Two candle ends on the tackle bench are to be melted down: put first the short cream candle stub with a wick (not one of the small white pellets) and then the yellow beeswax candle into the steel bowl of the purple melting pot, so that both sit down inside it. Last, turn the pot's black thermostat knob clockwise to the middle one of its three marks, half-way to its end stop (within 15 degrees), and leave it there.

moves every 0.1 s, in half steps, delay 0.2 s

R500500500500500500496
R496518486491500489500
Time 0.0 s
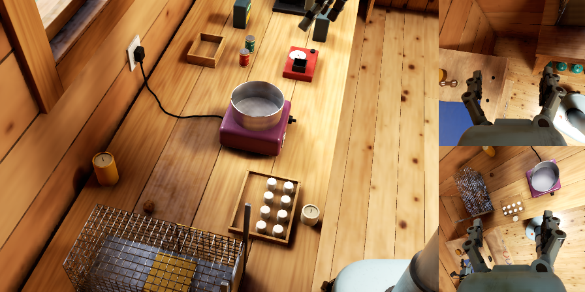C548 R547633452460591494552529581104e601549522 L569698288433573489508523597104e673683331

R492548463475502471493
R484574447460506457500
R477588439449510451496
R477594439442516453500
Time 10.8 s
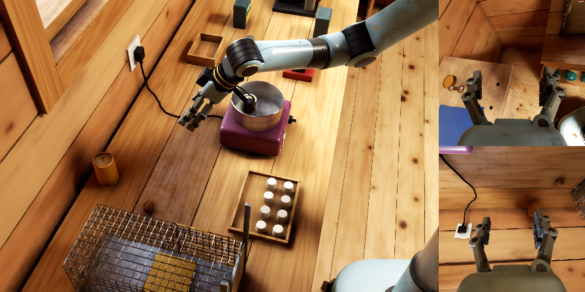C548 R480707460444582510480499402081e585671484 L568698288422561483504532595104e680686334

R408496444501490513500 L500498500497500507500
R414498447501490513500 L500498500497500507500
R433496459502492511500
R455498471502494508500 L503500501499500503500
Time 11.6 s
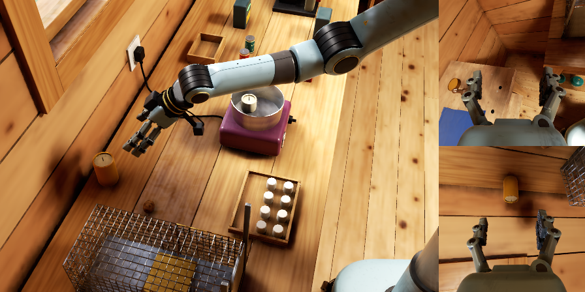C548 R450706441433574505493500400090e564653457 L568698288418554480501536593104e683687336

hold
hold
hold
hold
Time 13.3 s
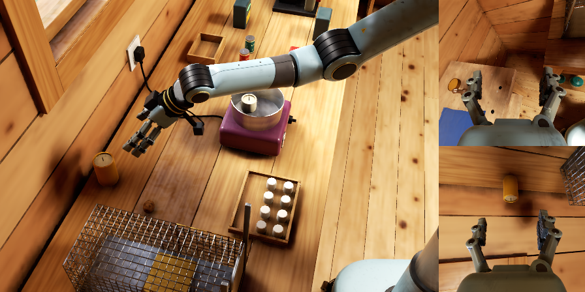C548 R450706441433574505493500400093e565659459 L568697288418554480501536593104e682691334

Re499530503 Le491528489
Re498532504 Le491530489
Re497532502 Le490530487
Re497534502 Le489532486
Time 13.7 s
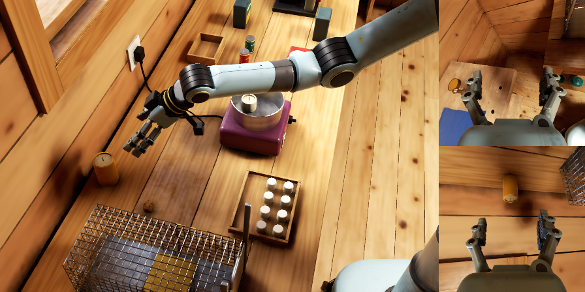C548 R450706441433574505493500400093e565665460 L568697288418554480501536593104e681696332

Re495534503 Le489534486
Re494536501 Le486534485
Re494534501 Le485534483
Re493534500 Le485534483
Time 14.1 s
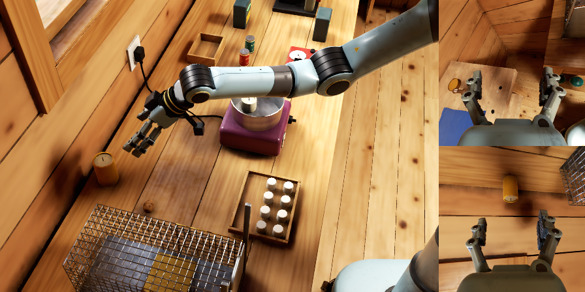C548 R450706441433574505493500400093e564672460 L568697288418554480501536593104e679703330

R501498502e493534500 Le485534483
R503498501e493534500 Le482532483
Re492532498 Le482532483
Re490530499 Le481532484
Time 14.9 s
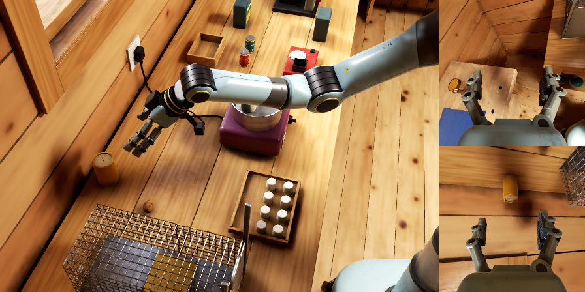C548 R450706441433574505493500400093e561686461 L568697288418554480501536593104e672717323

Re489528497 Le477528481
Re488528496 Le477528481
Re488528496 Le477526481
R503500501e488526496 Le475524482
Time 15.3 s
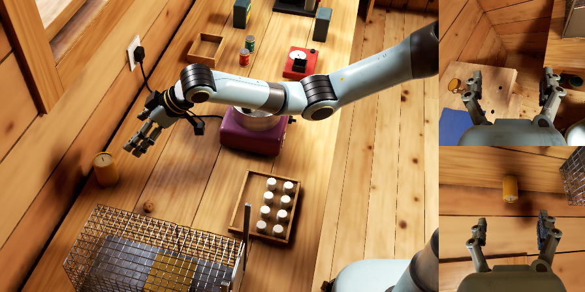C548 R450706441433574505493500400093e559692460 L568697288418554480501535593104e667723319

Re488526496 Le475524482
Re488526496 Le475524482
Re487524494 Le475522482
Re487522494 Le475522482
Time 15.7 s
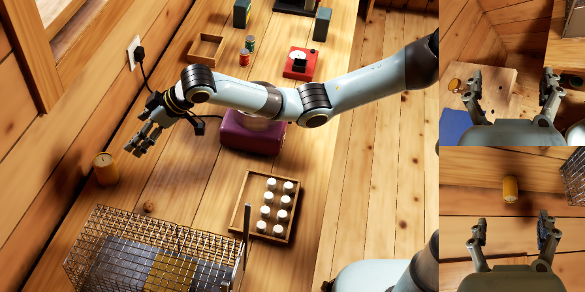C548 R450706441433574505493500400093e557698459 L568697288418554480501536593104e662728316

Re487522494 Le474520483
Re487522494 L500500500e474520483
Re487522494 L500500500e474520483
R500500500e487522494 Le474518483
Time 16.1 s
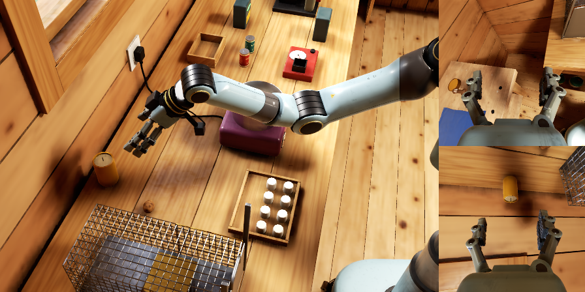C548 R450706441433574505493500400093e554703459 L568697288418554480501535593104e657733312

Re487522494 Le474518483
Re487520494 Le472516484
Re489518493 Le476514487
R501500502e490514495 L500500500e479510489
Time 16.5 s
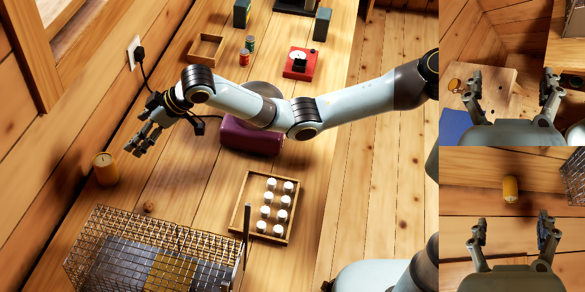C548 R450706441433574505493500400093e551708457 L568697288418554480501535594104e651737309

Re492512495 Le483508491
Re492510495 Le486508492
Re495510496 Le489508493
Re495508496 Le490506495
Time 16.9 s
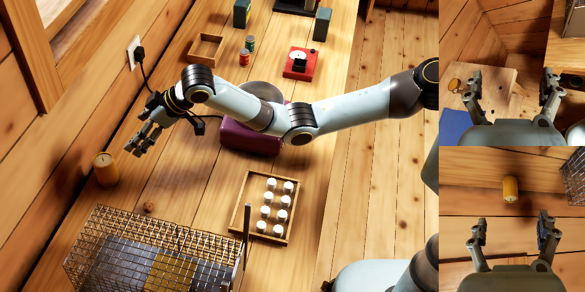C548 R450706441433574505493500400093e549711456 L568697288418554480501535593104e647739306

hold
R502502499e496506498 L501502502e493504497
Re496506498 Le493504497
hold
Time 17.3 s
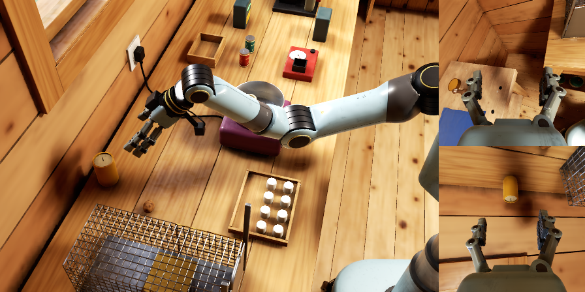C548 R450706441433574505493500400093e548713456 L568697288418554480501535594104e645740305

L500498500
R501498502
hold
hold
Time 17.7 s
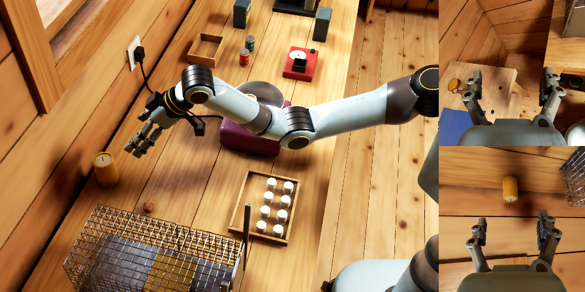C548 R450706441433574505493500400093e548713455 L568697288418554480501535594104e644741305

hold
R480524505500500504500
R456550508502498511500
R439572511502498515500
R435574511500498516500
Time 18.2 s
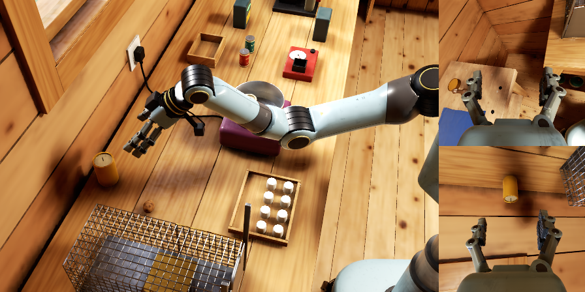C548 R448707441432573505493500400093e548714456 L568697288418554480501535594104e644741305

R447560509499498514500
R465540507500498512500
R483520503
hold
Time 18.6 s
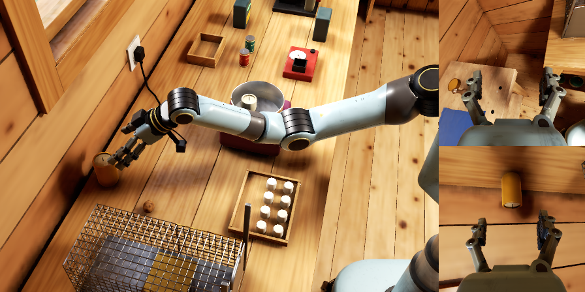C548 R436722443426567504494500400093e549717457 L568697288418554480501535594104e644741305

hold
hold
hold
R489512502500502504495
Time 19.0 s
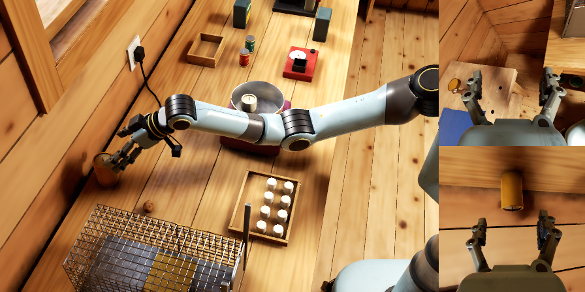C548 R434724444424564504495500400093e549717458 L568697288418554480501535594104e644741305

R477528500501504509487
R464542498501504513500
R460546499501504513489
R463542501500504512500
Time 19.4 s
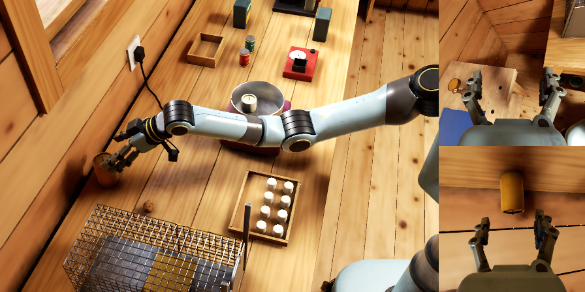C548 R430728444421561506493500400080e549718457 L568697288418554480501535594104e644741305

R471534501500502507496
R480522502
R489512502
R496504500
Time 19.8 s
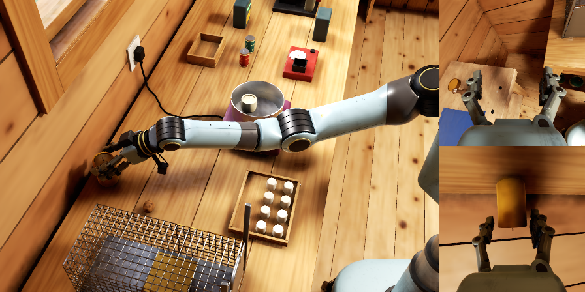C548 R423737444418556508491500400070e548714454 L568697288418554480501535594104e644741305

hold
hold
R502500499500500500476
hold
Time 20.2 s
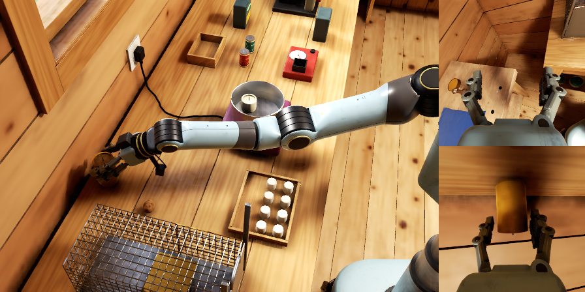C548 R422738444417556507491500400070e548711454 L568697288418554480501535594104e644741305

hold
R501498502
hold
hold
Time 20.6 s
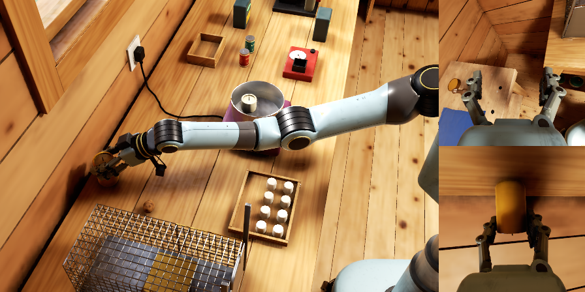C548 R422738444417556507491500400054e548712453 L568697288418554480501535594104e644741305

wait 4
R501496502
hold
hold
hold
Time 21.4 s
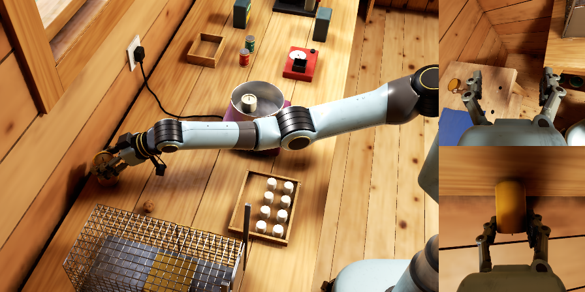C548 R422738444418556507491500400054e548712454 L568697288418554480501535594104e644741305

R507478500
R515462498
R528450497
R536452497
R532462499
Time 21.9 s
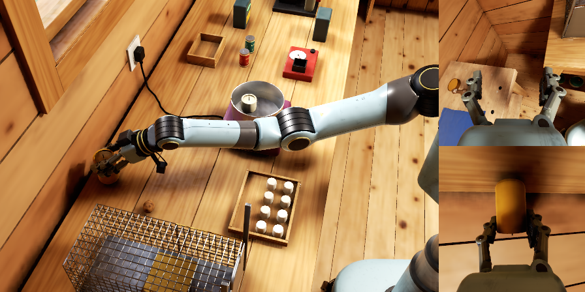C548 R423734444418556507491500400054e548714454 L568697288418554480501535594104e644741305

R521476499
R512488500
R504496500
hold
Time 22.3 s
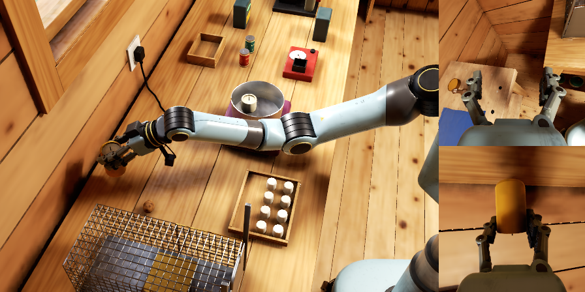C548 R429727444417556507491500400054e550720456 L568697288418554480501535594104e644741305

hold
hold
hold
R503494501 L501496502
R501486502e500490500 L503488501e500490500
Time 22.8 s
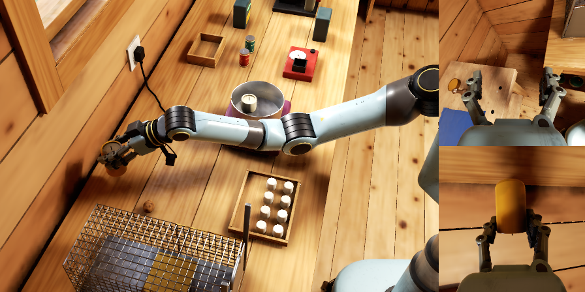C548 R429726444418556508491500400054e550720456 L568697288418554480501535594104e644741305

R501476502e500476500 L503478501e503480501
R501464502e502462499 L503468501e504468502
R503456501e503454498 L503460501e505460504
R503450501e503448498 L502452499e502452503
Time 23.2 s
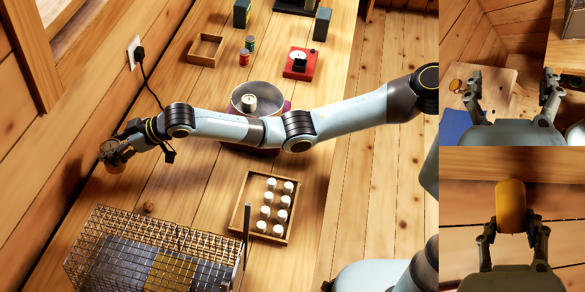C548 R429723444417556508491500400054e550718456 L568694288418554480501535593104e644739305

R503442501e502444499 L502444499e497446502
R503448501e502448499 L501448502e499450503
R500452500e502448499 L501452502e500454504
R500458500e503452498 L501458502498500501500e505460504
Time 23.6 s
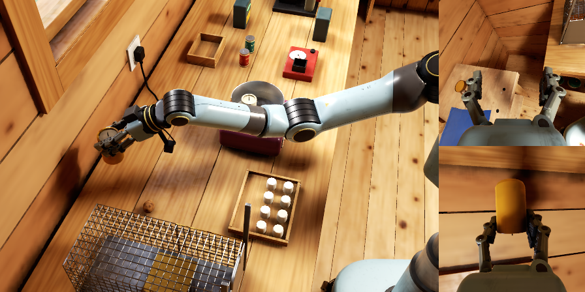C548 R430712444417556508491500400054e551707456 L568684288418554480501535593104e644729305

R502456499e503452501 L502458499e504458502
R503454501e503454501 L502456499e504456502
R503454501e503452501 L503456501e504456502
R502454499e502450499 L501456502e502456503
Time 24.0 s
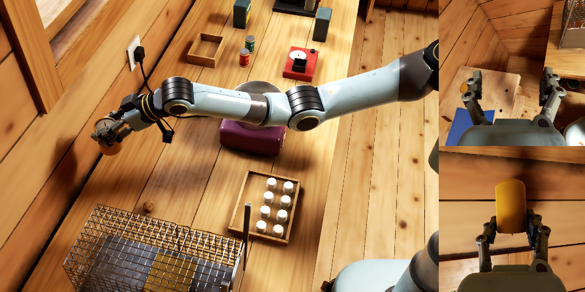C548 R429704444418556508491500400054e551696456 L568675288418554480501536593104e644720306

R502458499e502452499 L501458502e504456502
R500456500e502452499 L502456499e501454502
R501460502e503456501 L503462501e504460502
R503456501e502456499 L503460501e503458501
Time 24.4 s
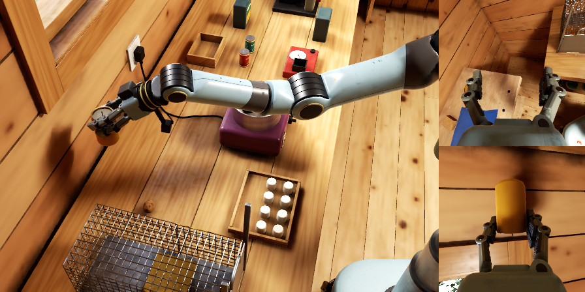C548 R429695444418556508491500400054e552686456 L568666288418554480501536593104e644711307

R502460499e502456499 L501460502e502458503
R502456499e502452499 L500456500e501456502
R502456499e502452499 L500458500e501456502
R503456501e503454501 L502458499e503456501
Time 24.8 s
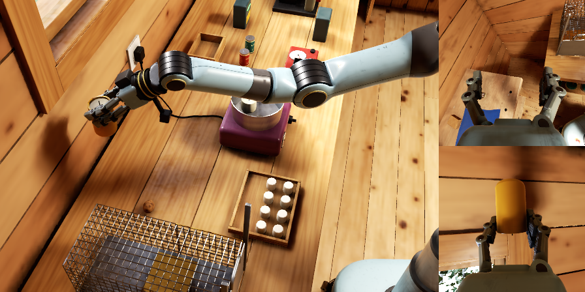C548 R429687444418556508491500400054e552676455 L568658288418554480501536593104e645702307

R501456502e502454499 L503458501502500499500e503456501
R501456502e500454500 L503456501e500456500
R500458500e502456499 L501460502e501460502
R502460499e502458499 L501462502e502462503
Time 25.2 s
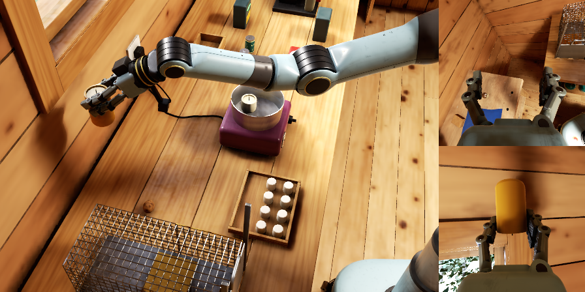C548 R429678444417556508491500400054e552667455 L568649288418554480501535594104e645693308

R502458499e502458499 L500460500e504460502
R503460501e503458501 L502460499e504460502
R503468501e503460501 L503468501e509466504
R503480501e503472501 L503478501e507478503
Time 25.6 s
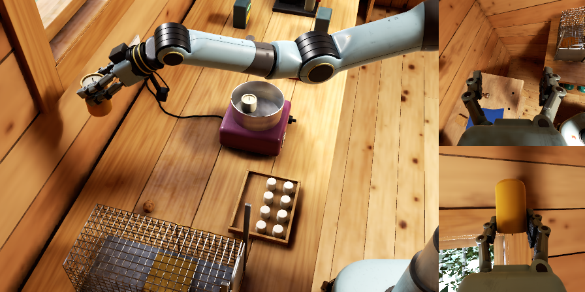C548 R429670443417556508491500400054e552657455 L568641288418554480501535594104e645684308

hold
R501496502
R500494500
hold
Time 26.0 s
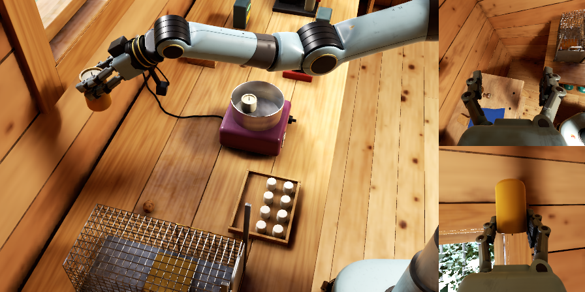C548 R430667444418556508491500400054e553652455 L568638288418554480501535594104e646679309

hold
R531506512500504500500
R559516525500508500500
R584528538500510500500
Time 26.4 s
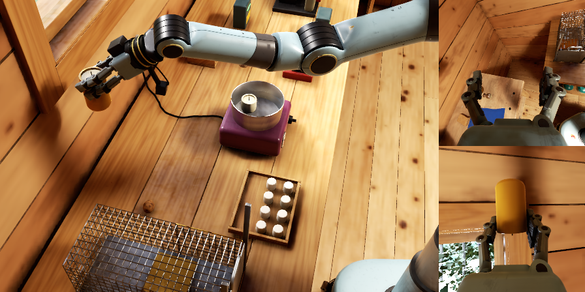C548 R430666444418556508491500400054e553652455 L568638288418554480501535594104e646679309

R593528542500512500500
R599530543502514499500
R599530543502516499500
R599532543500516500500
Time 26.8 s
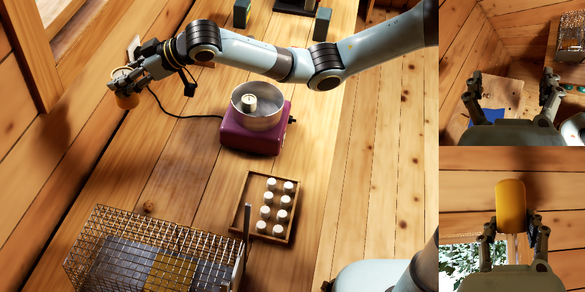C548 R447672451418556514483499401054e561672465 L568637288418554480501535594104e646679309

R600534545500514500500
R600532545502514499500
R599532543502514499500
R599532543501516497500
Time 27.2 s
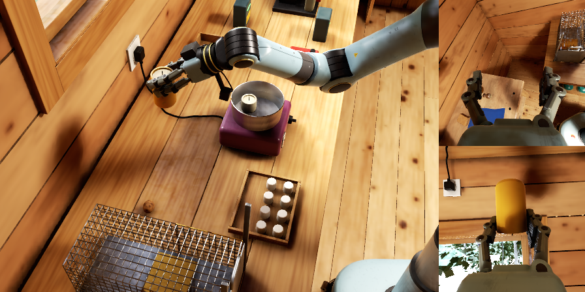C548 R468678460420555522473500404054e573686478 L568638288418554481501535594104e646679309

R599532543499516498500
R598532546499516498500
R598532546502514499500
R600532545502514499500
